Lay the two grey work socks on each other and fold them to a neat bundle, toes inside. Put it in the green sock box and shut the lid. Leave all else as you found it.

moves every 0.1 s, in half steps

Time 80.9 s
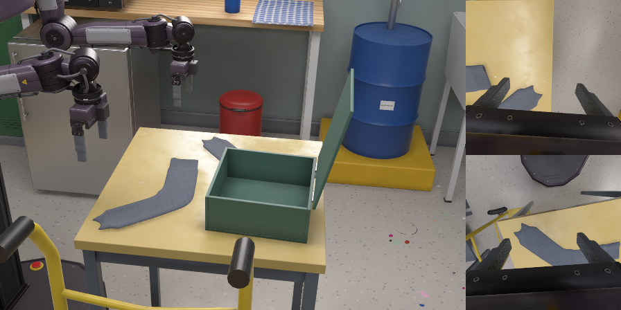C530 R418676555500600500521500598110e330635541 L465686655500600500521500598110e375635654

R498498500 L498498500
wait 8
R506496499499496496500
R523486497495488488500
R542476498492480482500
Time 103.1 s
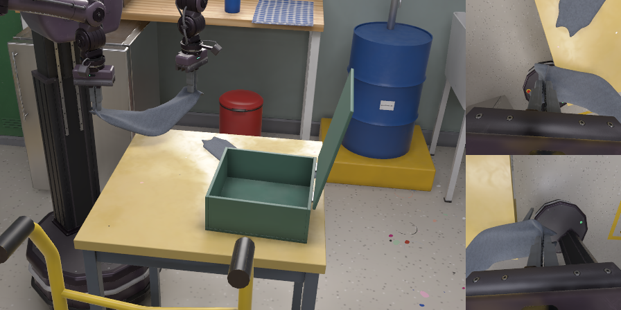C530 R404686633500600501400500500002e360588579 L472686669500600500447500415004e496593733

B492551458
B492546461
B492541465
B493536470
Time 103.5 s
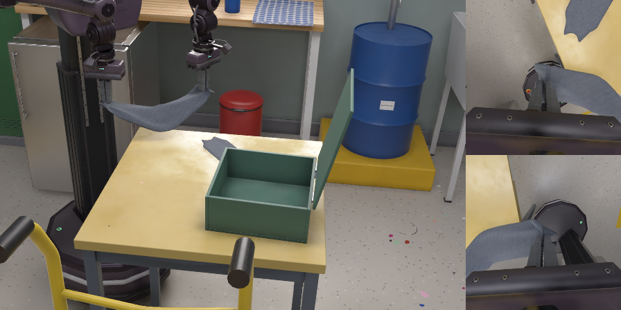C530 R409686645500600501401499512002e358588598 L481686673500600500438499422004e513593734

B495531475
B496524480
B496518485
B497512490
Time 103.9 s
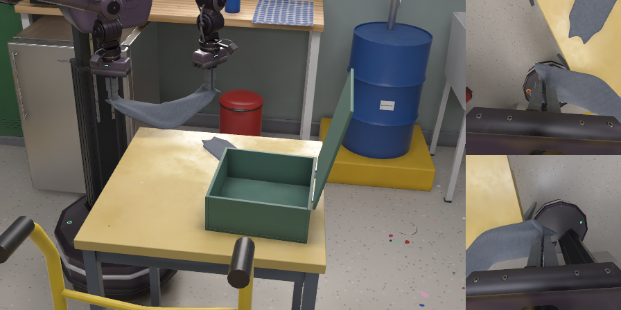C530 R412686651500600501401499517002e358588608 L485686675500600500434499425004e521593734

hold
B501503497
B502507494
B504514489
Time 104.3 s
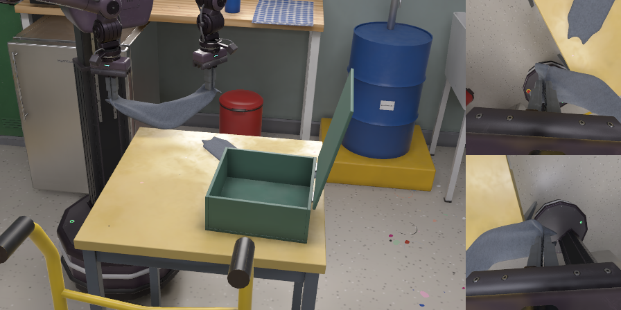C530 R412686651500600501402500519002e359588610 L486685674500600500432500427004e524593733

B506520484
B507527478
B509532474
B511537469
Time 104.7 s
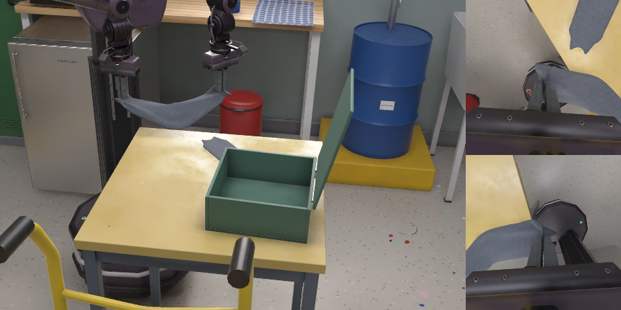C530 R418686654500600501403500525002e363588615 L493686672500600500428500431004e535593728

B513542465
B514547461
B515550458
B517554455
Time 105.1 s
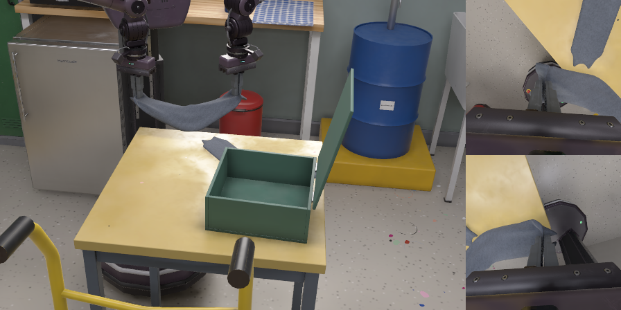C530 R430686656500600501407500536002e370588624 L507686665500600500420500440004e554593716

B518557453
B518559451
B519561449
B520562448
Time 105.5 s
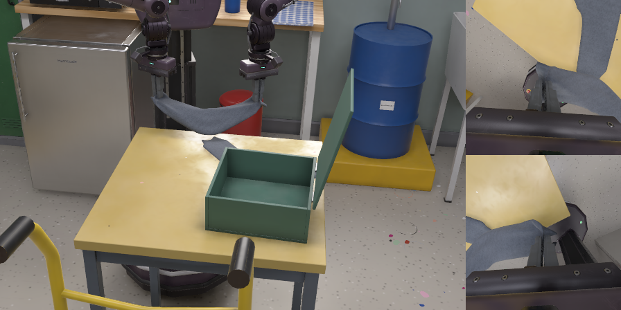C530 R448686657500600501414500552002e382588635 L525686653500600500411500454004e578593697

B520563448
B520563448
B520562448
B519561449
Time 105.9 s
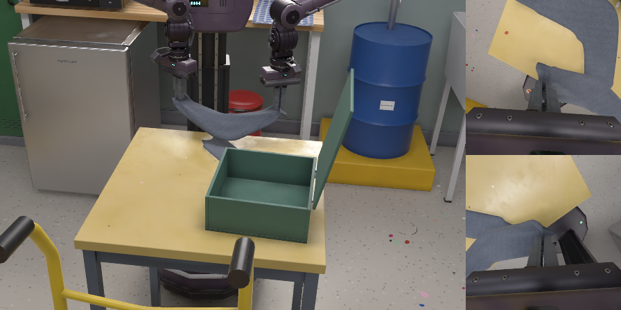C530 R462686655500600501422500563002e395588643 L538686640500600500406499467004e599593673

B519560450
B518557452
B517553455
B515550459
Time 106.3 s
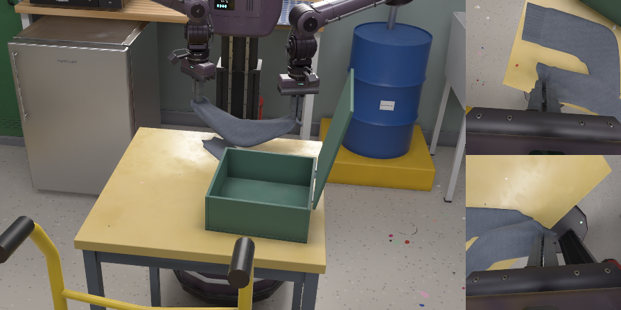C530 R478686650500600501434499575002e409588650 L551686623499600500401499483004e614593649

B514547461
B512542465
B511537469
B509531474
